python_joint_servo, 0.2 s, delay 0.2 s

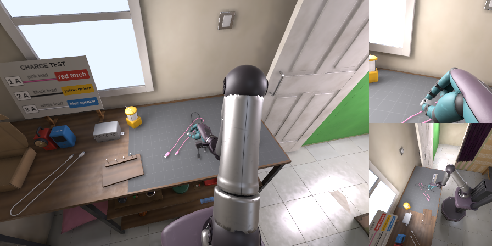R joints 21 48 -3 125 -38 -68 38, 539 -42 133, 51 45 -73, 86 -24 46, 0, tips 15 36 124, 16 56 126, 7 44 66, -10 42 59, -22 41 54. Torso joints 704. Base. Camera 19 132 809, 65 -18 -74, -26 -97 0
arm.servo_j([0.365, 0.837, -0.050, 2.190, -0.657, -1.185, 0.664])
arm.gripper.move(0.000)
arm.move_thumb(0.015, 0.036, 0.124)
arm.move_index(0.016, 0.056, 0.126)
arm.move_middle(0.007, 0.044, 0.066)
arm.move_ring(-0.010, 0.042, 0.059)
arm.move_little(-0.022, 0.041, 0.054)
torso.move(0.704)
base.move(0.000, 0.000, 0.000)

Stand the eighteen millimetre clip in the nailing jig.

arm.servo_j([0.498, 0.801, -0.208, 2.046, -0.985, -1.042, 0.811])
arm.move_thumb(0.016, 0.042, 0.122)
arm.move_index(0.017, 0.050, 0.124)
arm.move_ring(-0.010, 0.042, 0.058)
arm.move_little(-0.021, 0.041, 0.054)
